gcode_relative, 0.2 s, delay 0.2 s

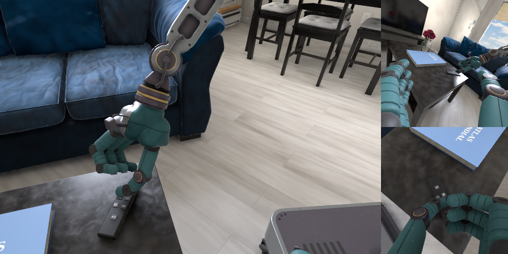R 776 -209 503, 36 43 -83, 76 -65 -1, 0, tips 0 0 232, 37 17 173, 0 18 173, -37 17 173. L 535 205 667, 83 -56 -7, -49 -78 39, 202, tips 0 120 232, 37 -117 234, 0 -117 234, -37 -117 234. Camera 644 246 1039, -8 -80 -60, -100 9 2

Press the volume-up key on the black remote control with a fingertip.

T1 G91 G1 X-0.9 Y-0.4 Z-3.3
T2 G91 G1 X0.1 Y-0.1 Z0.0
